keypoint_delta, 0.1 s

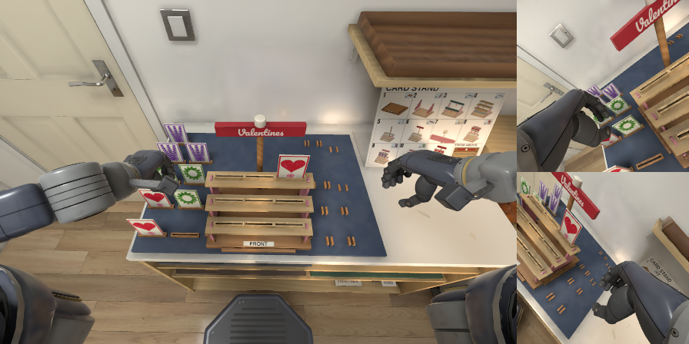R 291 402 235, 0 100 -1, -29 1 96, 32, tips 15 23 124, 21 70 126, 4 70 125, -12 71 122, -27 73 109. L -222 448 289, 0 99 12, -2 12 -99, 14, tips 15 -32 124, 24 -61 126, 7 -61 125, -10 -40 66, -21 -39 60. Base. Head 0 54. Camera 683, 0 81 58, 100 0 0

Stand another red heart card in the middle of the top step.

R500500500501500496499500504t500501500m500500500l500500500 L458523479500500502500502493t500499500i500500500m500500500r500500499l501500500 B500500500
